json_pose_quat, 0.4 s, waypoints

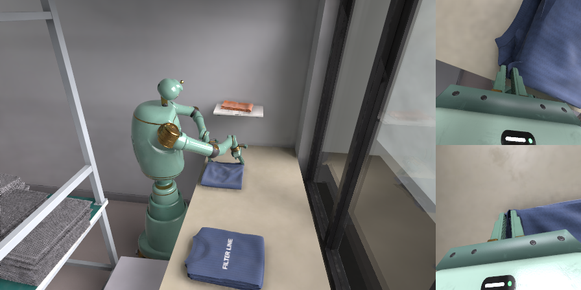R 598 23 842, 44 -8 -90, -34 -94 -8, 12. L 364 118 841, 19 -7 -98, -16 -99 4, 13. Base. Camera 6 -1559 1877, 22 86 -47, 97 -24 1
{"right": {"position": [0.598, 0.023, 0.842], "rotation": [0.001, 0.958, -0.175, 0.228], "gripper": 0.012}, "left": {"position": [0.364, 0.118, 0.841], "rotation": [0.029, 0.992, -0.080, 0.097], "gripper": 0.013}, "base": [0.000, 0.000, 0.000]}

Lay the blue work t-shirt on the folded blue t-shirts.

{"right": {"position": [0.600, 0.027, 0.841], "rotation": [0.001, 0.958, -0.175, 0.227], "gripper": 0.018}, "left": {"position": [0.365, 0.123, 0.840], "rotation": [0.028, 0.992, -0.080, 0.097], "gripper": 0.019}}
